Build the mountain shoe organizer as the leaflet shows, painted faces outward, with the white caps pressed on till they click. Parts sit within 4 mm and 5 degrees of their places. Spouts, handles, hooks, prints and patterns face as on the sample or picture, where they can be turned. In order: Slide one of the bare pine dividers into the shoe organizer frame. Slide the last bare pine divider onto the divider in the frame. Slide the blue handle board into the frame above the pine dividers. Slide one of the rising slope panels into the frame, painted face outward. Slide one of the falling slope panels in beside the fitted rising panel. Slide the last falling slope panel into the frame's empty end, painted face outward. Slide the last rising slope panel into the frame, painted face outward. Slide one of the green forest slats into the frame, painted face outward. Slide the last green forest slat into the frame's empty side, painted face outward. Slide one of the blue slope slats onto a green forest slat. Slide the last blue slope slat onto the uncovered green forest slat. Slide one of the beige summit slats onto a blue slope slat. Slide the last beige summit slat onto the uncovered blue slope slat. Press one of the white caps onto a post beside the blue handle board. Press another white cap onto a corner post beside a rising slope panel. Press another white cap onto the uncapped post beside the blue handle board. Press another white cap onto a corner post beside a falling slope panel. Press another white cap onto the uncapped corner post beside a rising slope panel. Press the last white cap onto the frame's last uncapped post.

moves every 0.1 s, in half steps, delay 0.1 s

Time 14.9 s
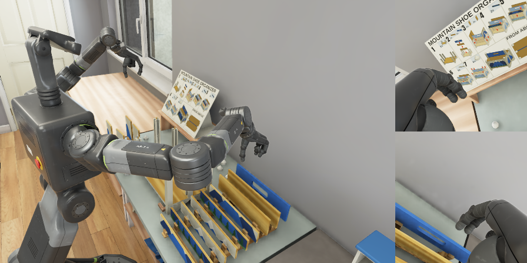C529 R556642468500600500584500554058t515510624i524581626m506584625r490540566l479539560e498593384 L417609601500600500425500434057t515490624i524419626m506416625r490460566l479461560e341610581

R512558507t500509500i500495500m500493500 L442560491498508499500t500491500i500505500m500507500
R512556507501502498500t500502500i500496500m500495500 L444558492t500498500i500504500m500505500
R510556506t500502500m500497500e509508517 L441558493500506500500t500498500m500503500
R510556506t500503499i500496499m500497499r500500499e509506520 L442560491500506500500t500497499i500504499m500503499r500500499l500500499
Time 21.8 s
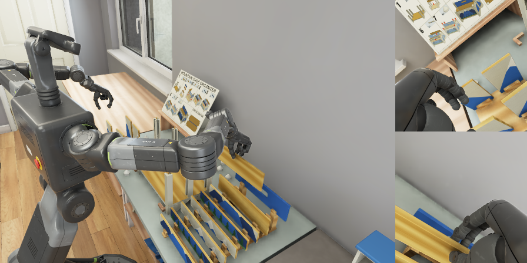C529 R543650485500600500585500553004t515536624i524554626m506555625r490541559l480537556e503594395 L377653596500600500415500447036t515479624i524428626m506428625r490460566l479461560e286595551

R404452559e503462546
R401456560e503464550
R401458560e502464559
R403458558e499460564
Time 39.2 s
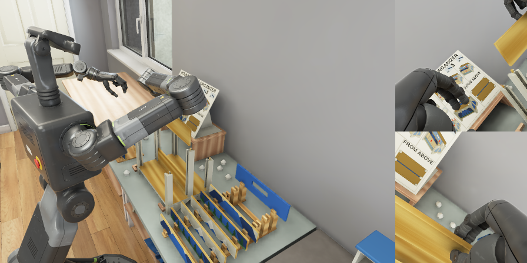C529 R475632528501600502584498554004t515538623i523556625m506557625r490543556l479538554e495573445 L403628586550587502414550496036t515479624i524428626m506428625r490460566l479461560e288603555

hold
hold
R498504496500502496500
R496510495500502493500
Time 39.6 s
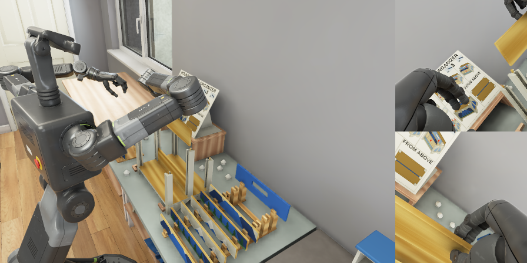C529 R476632527501600502584498554004t515538623i523556625m506557625r490543556l479538554e495573445 L403628586550587502413550496036t515479624i524428626m506428625r490460566l479461560e288603555

R498514496500502493500
R499516497
R499518497
R501520498
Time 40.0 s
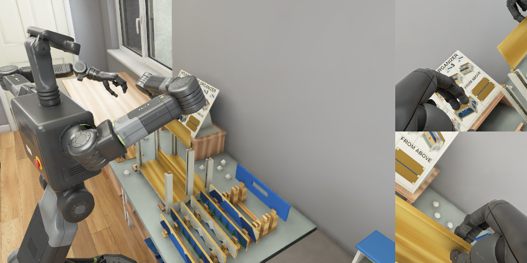C529 R475635527505600502585495553004t515538623i523556625m506557625r490543556l479538554e495573447 L403628586550587502414550496036t515479624i524428626m506428625r490460566l479461560e288603555

R502524497
R502528497
R499518497
hold
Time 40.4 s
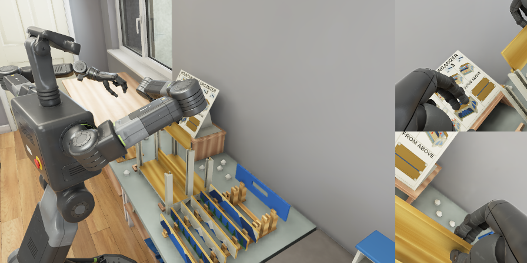C529 R475640527505600502585495553004t515538623i523556625m506557625r490543556l479538554e495576448 L403628586550587502413550496036t515479624i524428626m506428625r490460566l479461560e288603555

R499498497
hold
hold
R502510497
R502524497e498502508
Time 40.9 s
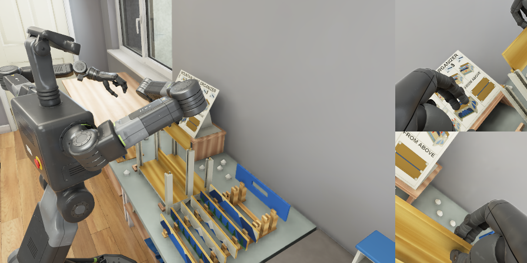C529 R475641527505600502585495553004t515538623i523556625m506557625r490543556l479538554e495576448 L403628586550587502414550496036t515479624i524428626m506428625r490460566l479461560e288603555

R501544498e501514514
R499554497
R499568497
R502570497
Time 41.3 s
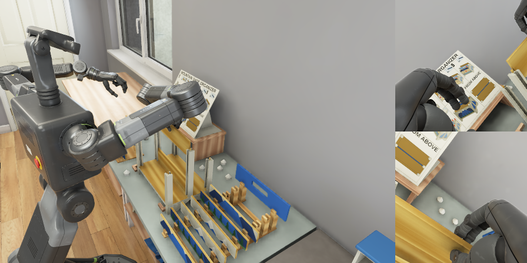C529 R475648527505600502585495553004t515538623i523556625m506557625r490543556l479538554e496579450 L403628586550587502414550496036t515479624i524428626m506428625r490460566l479461560e288602555

R501570498
R499568497e502538520
R499570497e498536522
R501568498e496536523
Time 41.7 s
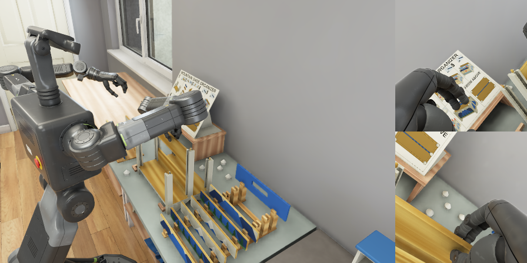C529 R475662527505600502585495553004t515538623i523556625m506557625r490543556l479538554e497587454 L403628586550587502413550496036t515479624i524428626m506428625r490460566l479461560e288602555

R501562498
R500552496
R500536496
R502524497
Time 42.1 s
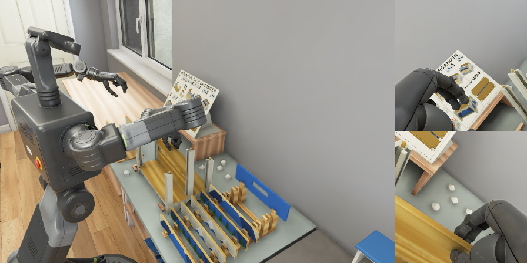C529 R475675527505600502585495553004t515538623i523556625m506557625r490543556l479538554e497594457 L403628586550587502413550496036t515479624i524428626m506428625r490460566l479461560e288603555

R501510498
hold
hold
R499498497t502512495i499492497m500495497l500500501
R499500497t500504499i500497499m500498499l500500501
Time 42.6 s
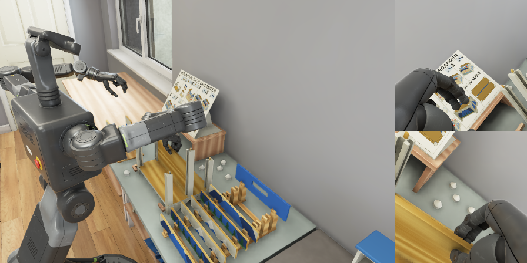C529 R475678527505600502585495553004t515538623i523556625m506557625r490543556l479538554e497597457 L403628586550587502413550496036t515479624i524428626m506428625r490460566l479461560e288603555

Rt500499500i500501500m500501500l501500500
R501500498498500499500t500499500i500502500l501500500
Rt500499500i499502500m500502500
R501496498t500498500i500502500m500503500
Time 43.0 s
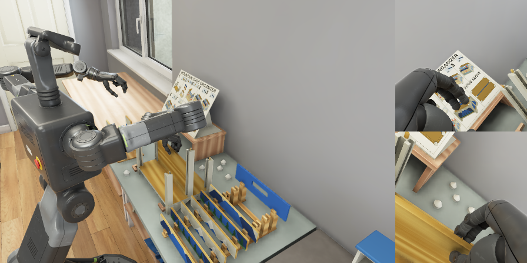C529 R475678527505600501585495553008t515535624i524558625m506558625r490543556l479538554e497597458 L403628586550587502413550496036t515479624i524428626m506428625r490460566l479461560e288603555

R499484497t500494500i500506500m500506500r500499501l500500501
R502466497t500488500i500512500m500511500r500500503l500500503
R509440493t500488500i500512500m500511500r500499504e501458482
R522424487r501497505
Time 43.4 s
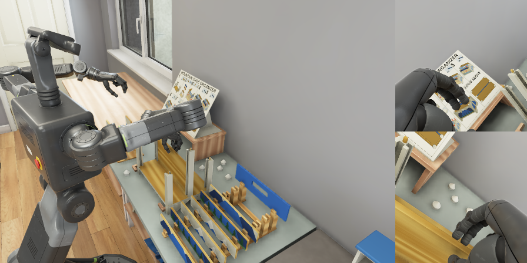C529 R475675527505600501585495553025t515527624i523567625m506567625r490543558l479538556e497595457 L403628586550587502413550496036t515479624i524428626m506428625r490460566l479461560e288603555

R554434472t500496500r500498506l501500502
R588464454501500503500t500499501
R612484445m501501500e532496398
R615490443r500500502l500501501e525496399
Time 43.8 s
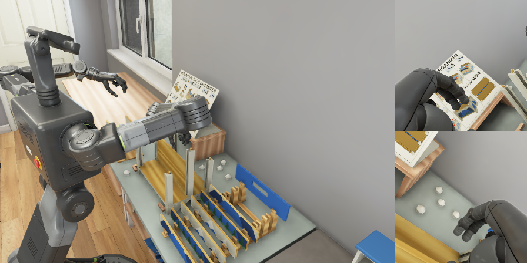C529 R487664521505600501585496553036t515521624i523572625m506572625r490540564l479538558e501588446 L403628586550587502414550496036t515479624i524428626m506428625r490460566l479461560e288603555

R614488445499500502500e519498402
R613492444l500501501e514506406
R612494445e509508415
R613500444500500500500e505510421
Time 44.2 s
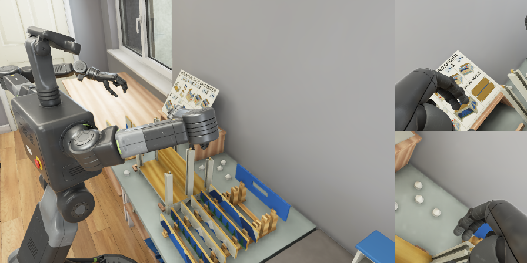C529 R509663511503600501585497553036t515522625i523572625m507573625r490540566l479539559e505588426 L403628586550587502414550496036t515479624i524428626m506428625r490460566l479461560e288603555

R613510444
R612518445499500502500
R610526444
R609528446
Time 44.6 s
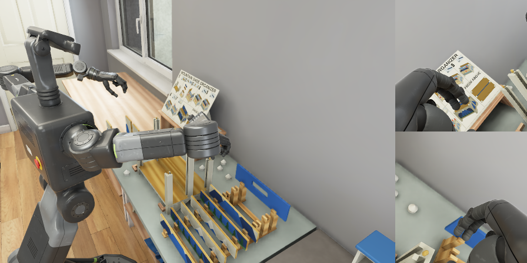C529 R531665500502600500585498553036t515522625i523572625m507573625r490540566l479539560e506592413 L403628586550587502414550496036t515479624i524428626m506428625r490460566l479461560e288603555

R609528446500500500500
R609528446
R608528448501500503500
R606530447
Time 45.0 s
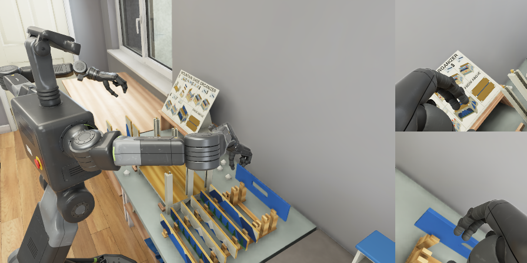C529 R552671490501600500585499553036t515522625i523572625m507573625r490540566l479539560e506597406 L403628586550587502413550496036t515479624i524428626m506428625r490460566l479461560e288603555

R601526451
R592522455
R569516466
R543510479
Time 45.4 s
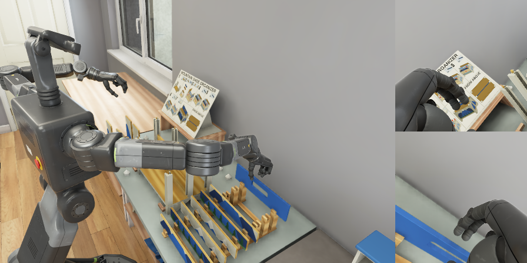C529 R571676481500600500585500553036t515522625i523572625m507573625r490540566l479539560e506602407 L404628586550587502413550496036t515479624i524428626m506428625r490460566l479461560e288603555

R520504491
hold
hold
hold
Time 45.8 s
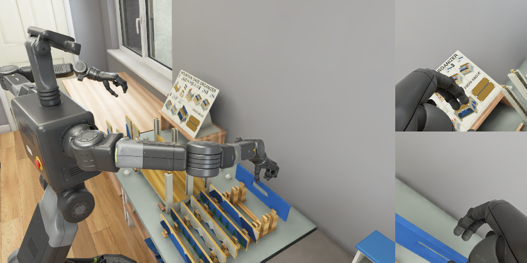C529 R575678479500600500585500553036t515522625i523572625m507573625r490540566l479539560e507605408 L404628586550587502413550496036t515479624i524428626m506428625r490460566l479461560e288603555

hold
hold
R498498499
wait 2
R498504499t500506500i500496500m500496500
R498510499499500502500
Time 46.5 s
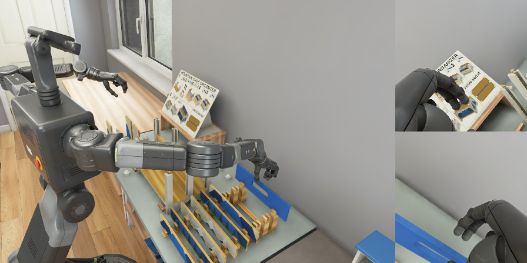C529 R575677479500600500585500553036t515522625i523572625m507573625r490540566l479539560e507604408 L404628586550587502413550496036t515479624i524428626m506428625r490460566l479461560e288603555

R496518500i500496500m500496500
R497520501t500505500i500496500m500496500
R498522499t500505500i500496500m500496500
R499520497i500496500m500496500
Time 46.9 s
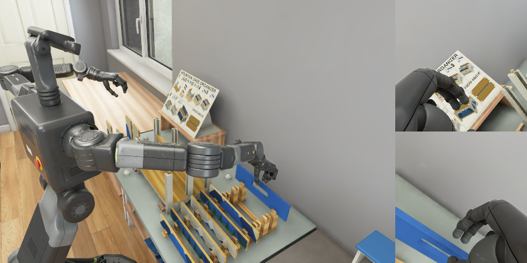C529 R574681479500600499585501553023t515529625i523566625m507567625r490540566l479539560e507606409 L404628586550587502413550496036t515479624i524428626m506428625r490460566l479461560e288603555

R498516499t500505500i500496500m500496500
R498510499t500505500i500496500m500496500
R500504500t500505500i500496500m500495500
Ri500496500m500495500
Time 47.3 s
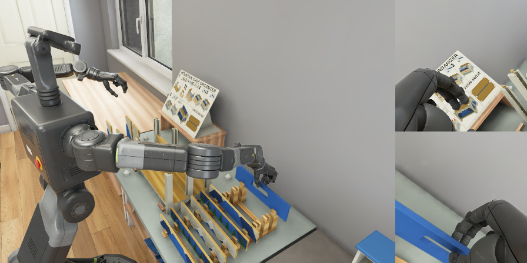C529 R574684479500600499585501553012t515535625i523561625m507562625r490540566l479539560e507607410 L404628586550587502413550496036t515479624i524428626m506428625r490460566l479461560e288603555

Ri500495500m500495500
Rt501507498i500497499m499497499
R498498499t502521492i499492497m499492496r500500498l500500498
Rt504531485i498488494m499488493r500500497
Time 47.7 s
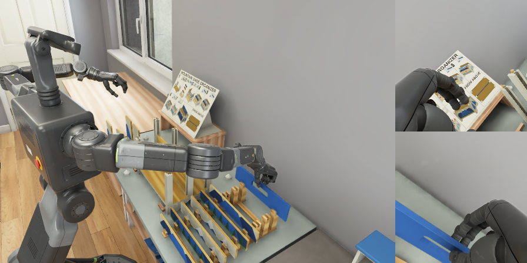C529 R574684479500600499585501553006t515537625i524558625m506558625r490540566l479539559e507608410 L404628586550587502413550496036t515479624i524428626m506428625r490460566l479461560e288603555

Rt503526488i498489495m499489494l501500497
Rt503524490i498488496r500500497
Rt503523490r500500497l501501498
Rl501500498
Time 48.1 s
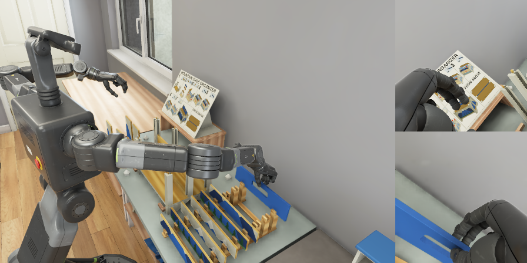C529 R574685479500600499585501553004t515540624i524558625m505558625r490540562l479539556e507608410 L404628586550587502413550496036t515479624i524428626m506428625r490460566l479461560e288603555

Rt502522491i497489496m500489495r500500497l500500498
Rl502497500
hold
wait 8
R498484499
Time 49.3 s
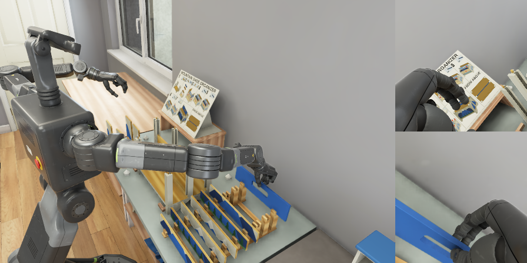C529 R574684479500600500585501553004t515540624i523558625m506558625r490540559l480537555e507608410 L404628586550587502413550496036t515479624i524428626m506428625r490460566l479461560e288603555

R498468499e496480495
R493438503
R479420508
R452416523
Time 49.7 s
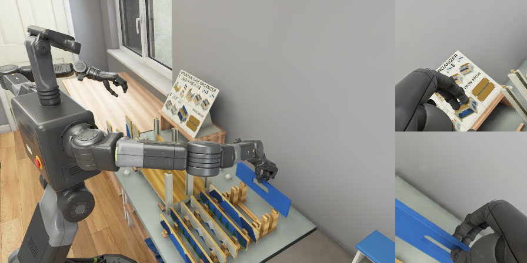C529 R574677480500600500585500553004t515539624i523558625m506558625r490540559l480537555e507604409 L404628586550587502413550496036t515479624i524428626m506428625r490460566l479461560e288602555

R424426534501500498500
R407432543e491458480
R402436544
R401438546
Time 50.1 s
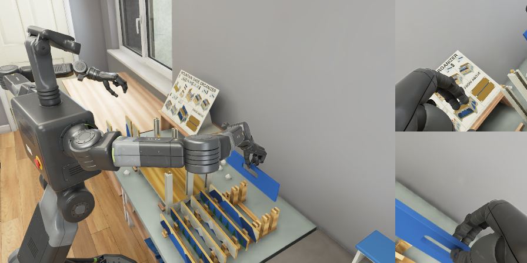C529 R560663486501600500585499553004t515539624i523558625m506558625r490540559l480537555e505597404 L404628586550587502413550496036t515479624i524428626m506428625r490460566l479461560e288602555

R402438547500500500500
R402438547
R403440545e496462523
R402442547500498500500
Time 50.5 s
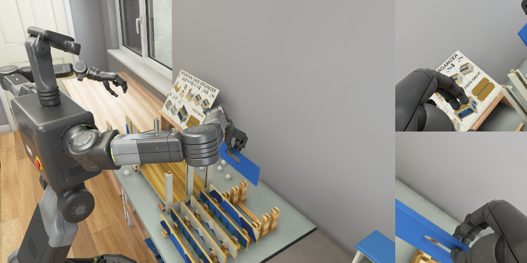C529 R541652495501600501585498553004t515539624i523558625m506558625r490540559l480537555e504591404 L404628586550587502413550496036t515479624i524428626m506428625r490460566l479461560e288603555

R401444546
R397448548
R398450546501500498500e492458549
R400452547e488454556
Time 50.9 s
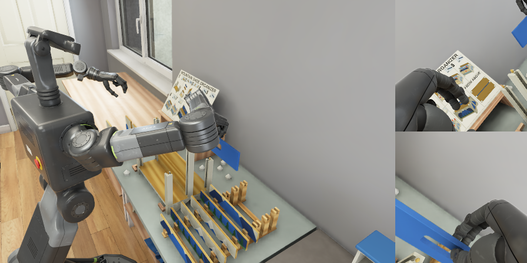C529 R521641505502600501584498554004t515539624i523558625m506558625r490540559l480537555e504584411 L403628586550587502413550496036t515479624i524428626m506428625r490460566l479461560e288603555

R400450547e485454561
R397452548e481456568
R398452546e475454569
R398452546501498498500e472454571
